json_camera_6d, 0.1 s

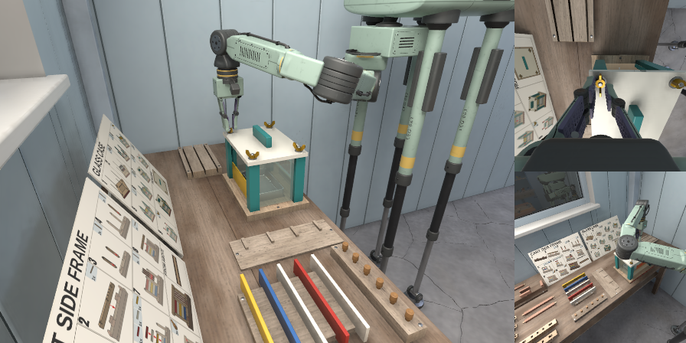R -88 -154 1004, 1 89 46, 94 -17 31, 16. Base. Camera 1252, -1 -89 -45
{"arm": {"position": [-0.088, -0.154, 1.004], "rotation": [-0.353, -0.423, 0.835, 0.936, -0.172, 0.309], "gripper": 0.016}, "base": [0.000, 0.000, 0.000]}

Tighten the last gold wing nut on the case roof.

{"arm": {"position": [-0.088, -0.155, 1.004], "rotation": [-0.353, -0.423, 0.835, 0.936, -0.172, 0.308], "gripper": 0.016}, "base": [0.000, 0.000, 0.000]}
